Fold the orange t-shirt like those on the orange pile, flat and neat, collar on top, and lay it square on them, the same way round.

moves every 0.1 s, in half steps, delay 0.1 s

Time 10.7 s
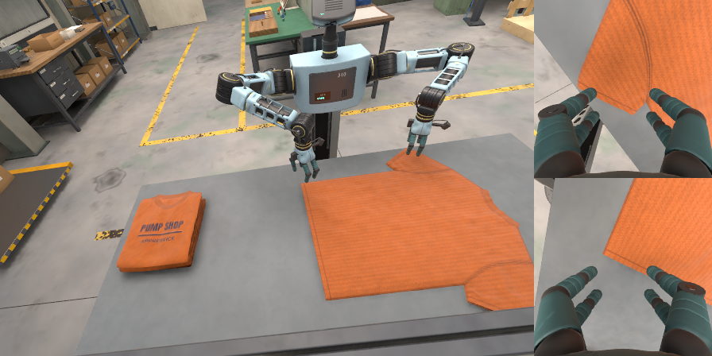C546 R516682428500600500546500411065t519459631i519540631m481540631r481460631e454603467 L634687458500600500465500406067t519541631i519458631m481458631r481542631e682625518

R511550515500540500500t500504500i500498500m500498500r500502500 L524536546500460500500t500496500i500504500m500504500r500496500
R511548515498538498500t500505500i500492500m500492500r500508500e507522485 L520534545500462500500t500492499i500510499m500510499r500490499e500526552
R511546515498536498500i500496500m500496500r500504500 L517530541500464498500t500497500i500502500m500502500r500498500
R509542513500532500500t500505499i500492499m500492499r500508499 L515526537500468498500t500495500i500509499m500509499r500491499
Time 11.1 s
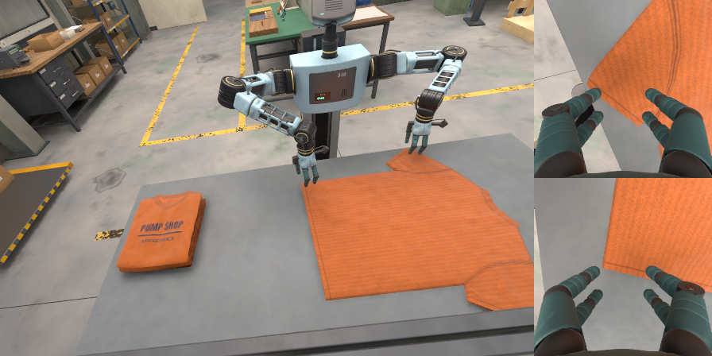C546 R518690430500600500525500403055t519464631i519535631m481535631r481465631e456606464 L638693465499600500487500401052t519535631i519466631m481466631r481534631e682631528

R509538511500530500500t500512498i500484497m500484497r500516497e507522487 L513524533500470498500t500499500i500501500m500501500r500499500
R507534511500526500500t500503500i500496500m500496500r500504500 L510520529500474500500t500496500i500506500m500506500r500494500
R507530509500522500500t500499501i500503501m500503501r500497501 L508518525500476500500t500500501i500498501m500498501r500502501
R505520508500516500500 L503510518
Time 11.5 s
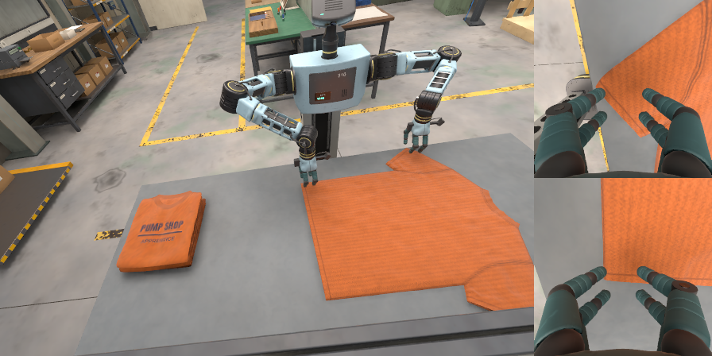C546 R520696432500600500510500401043t519469631i519528630m481528630r481472630e457609462 L640697470500600500503500400046t519532631i519470631m481470631r481530631e681633535

Lt500501500i500497500m500497500r500503500
Rt500499500
L500500502
hold
hold
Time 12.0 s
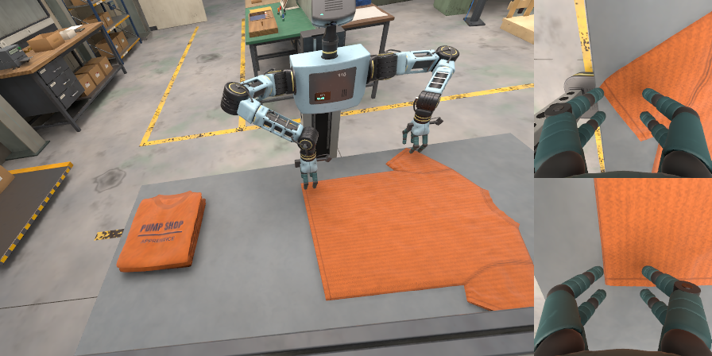C546 R520697432500600500506500400050t519467631i519533631m481533631r481467631e458610462 L641698471500600500506500400050t519533631i519467631m481467631r481533631e680634536

hold
L498498502
R496498502 L498498504
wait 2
L498498502
hold
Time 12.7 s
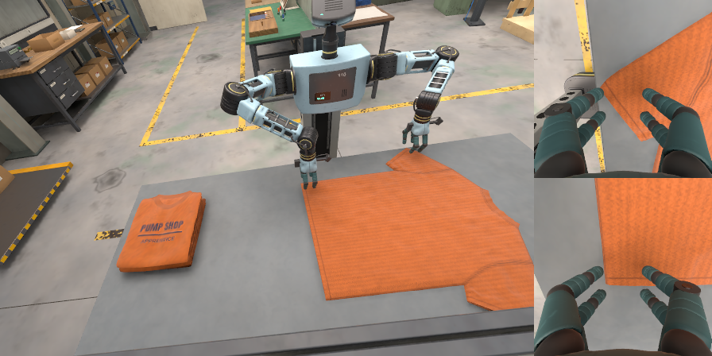C546 R520697432500600500506500400050t519467631i519533631m481533631r481467631e457610462 L640697471500600500506500400050t519533631i519467631m481467631r481533631e680634536

hold
R500506502t500501500i500499500m500499500r500501500 L500506502t500499500i500501500m500501500r500499500
R498514504 L500514502
R498522504t500504499i500493499m500493499r500507499 L500522502t500496499i500506499m500506499r500494499
R498528504t500501500i500499500m500499500r500501500e500520494 L500528502t500499500i500501500m500501500r500499500
R498530504t500501500e500524494 L500530502t500496500i500506500m500506500r500494500
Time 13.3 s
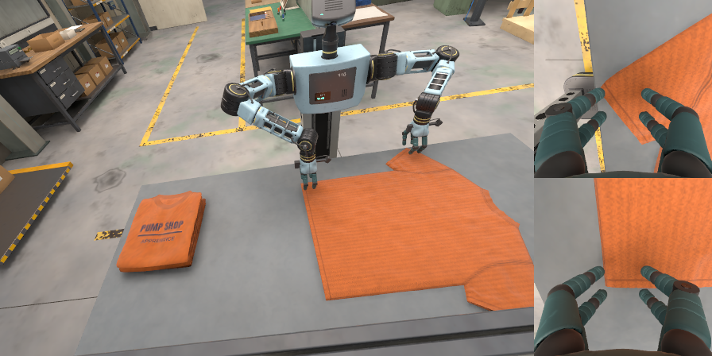C546 R520700433500600500506500400044t519469631i519529631m481529631r481471631e458612461 L641700471500600500506500400044t519530630i519470631m481470631r481530631e681633536

R498532504t500501500i500501500m500501500r500499500e500522494 L498530502t500500501i500501500m500501500r500499500e503488486
R498528502t500501500 L498528502i500499500m500499500r500501500e503488486
R498524502 L498524502t500501500i500498500m500498500r500502500e503488486
R498516502
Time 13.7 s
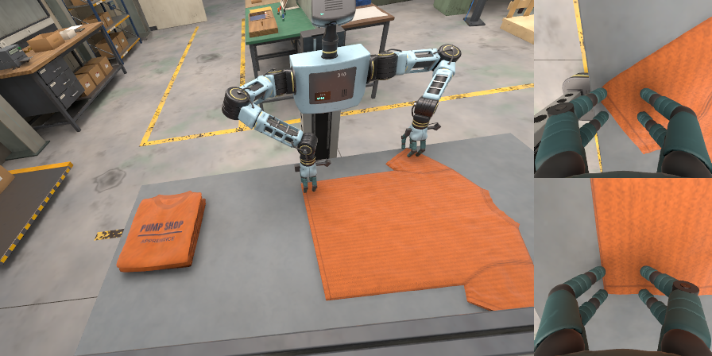C546 R520705433500600500506500400044t519470631i519530631m481530631r481470631e458615460 L641705471500600500506500400043t519530631i519471631m481471631r481529631e681632534

hold
hold
hold
R498500502 L500502502
R498502500 L500504500
